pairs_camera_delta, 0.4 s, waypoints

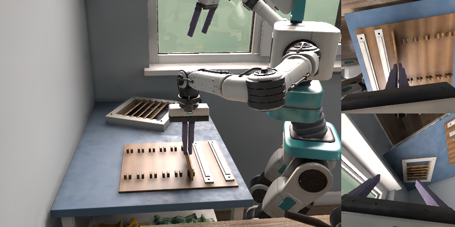R 127 -382 1431, -29 80 52, -54 31 -78, 128. L 59 128 1063, 0 92 38, -100 3 -7, 5. Base. Camera 572, 0 -93 -38

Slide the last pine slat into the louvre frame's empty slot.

L: position x=+0 y=-43 z=-5 rotation rx=-0.5 ry=+0.0 rz=+1.4 grip=-5 | base forward=+0 left=+0 turn_left=+0.0
